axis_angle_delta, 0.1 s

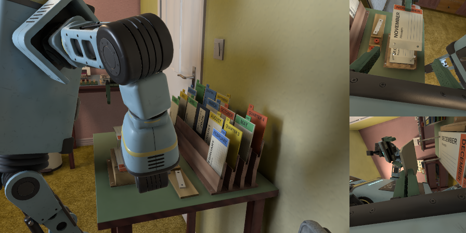R 169 -330 163, 42 90 7, 3 6 -100, 3. L 256 -144 225, -38 -64 -67, -86 51 0, 110. Base. Camera -246 -952 470, 64 70 -31, 74 -67 2

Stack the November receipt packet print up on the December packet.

right position: 0.3 0.7 -0.4; rotation: 0.00 0.00 -1.00 0.5; gripper: 0.0
left position: 0.0 0.0 0.0; rotation: -0.65 0.11 0.76 0.1
base: 0.0 0.0 0.0
